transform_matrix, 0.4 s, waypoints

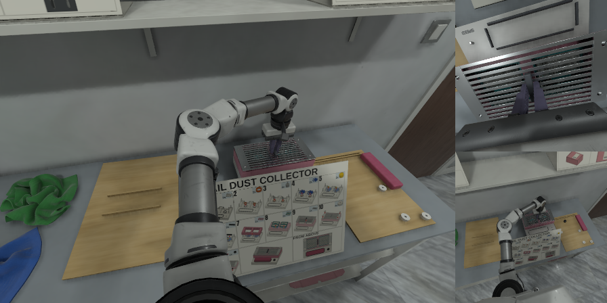R 789 -326 112, -1 0 -100, -1 100 0, 11. Base. Camera 250 -17 673, 70 -15 -70, -21 -98 0
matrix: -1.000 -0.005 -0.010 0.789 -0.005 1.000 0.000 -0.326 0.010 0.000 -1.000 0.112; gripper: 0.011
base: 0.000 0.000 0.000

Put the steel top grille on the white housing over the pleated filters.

matrix: -1.000 0.003 -0.011 0.789 0.003 1.000 0.000 -0.326 0.011 0.000 -1.000 0.105; gripper: 0.022
